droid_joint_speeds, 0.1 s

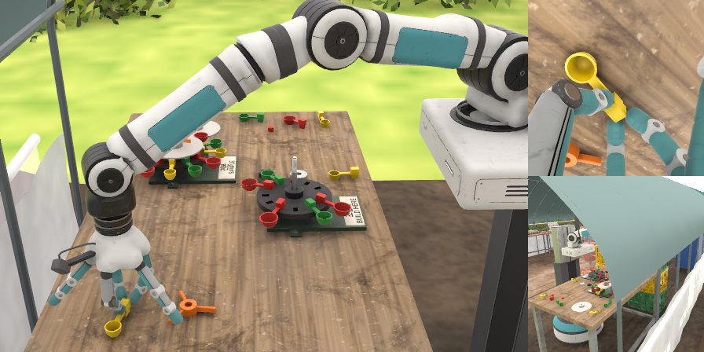R joints -20 69 52 0 59 123, 730 244 31, 0 0 -100, -22 -98 0, 19, tips 0 -17 145, 109 -35 132, 10 14 145, -11 14 146, -108 -35 133. Torso joints 725. Base. Camera 491 1126 722, 0 -89 -46, -100 1 -1

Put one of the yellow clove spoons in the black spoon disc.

[0.09, -0.54, 0.91, 0.09, -0.38, -0.32, 0.98, 0.000, 0.000, 0.000, -0.021, 0.002, 0.010, 0.000, 0.000, 0.000, 0.000, 0.000, 0.000, 0.015, 0.008, 0.015, 0.001, 0.000, 0.000, 0.00]
